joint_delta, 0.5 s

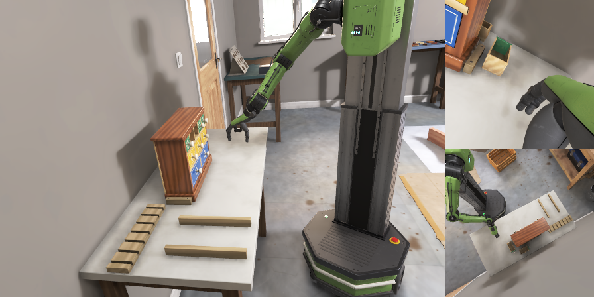R joints -31 47 97 -62 101, 275 -516 59, 5 -2 -100, 27 -96 4, 78, tips 15 2 124, 23 93 125, 6 97 125, -10 40 66. Torso joints 845. Base. Camera 1343 377 663, -66 -62 -42, -64 76 -11

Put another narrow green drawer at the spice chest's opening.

R541547405657510457t500523500i500477500m500477500r500500500 B500500500
